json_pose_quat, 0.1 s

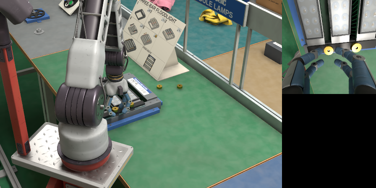R 613 72 78, 0 -1 -100, 76 -65 0, 31, tips 18 -24 147, 18 24 147, -18 22 147, -18 -23 146. Base. Camera -666 -590 1128, 76 33 -56, 40 -92 0
{"arm": {"position": [0.613, 0.072, 0.078], "rotation": [0.002, 0.908, 0.420, -0.001], "gripper": 0.031, "thumb": [0.018, -0.024, 0.147], "index": [0.018, 0.024, 0.147], "middle": [-0.018, 0.022, 0.147], "ring": [-0.018, -0.023, 0.146]}, "base": [0.000, 0.000, 0.000]}

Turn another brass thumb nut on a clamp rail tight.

{"arm": {"position": [0.621, 0.068, 0.078], "rotation": [-0.002, 0.765, 0.644, -0.005], "index": [0.018, 0.023, 0.147], "middle": [-0.018, 0.023, 0.146], "ring": [-0.018, -0.023, 0.147]}}
